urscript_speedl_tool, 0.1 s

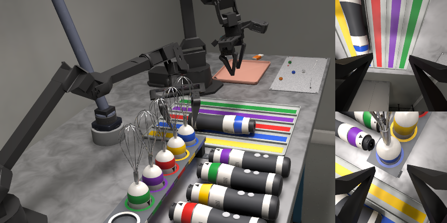R -1 500 1009, 8 87 -49, -99 1 -14, 58. L 176 424 1212, 14 99 -7, 39 1 92, 66. Camera 588, -3 41 91, 100 8 0

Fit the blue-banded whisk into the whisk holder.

speedl(in_tool([-0.111, 0.031, -0.008, -0.15, -0.56, 0.05]), a=5) # right
rq_move(32) # right
speedl(in_tool([0.000, 0.000, 0.000, 0.00, 0.00, 0.00]), a=5) # left
rq_move(2) # left
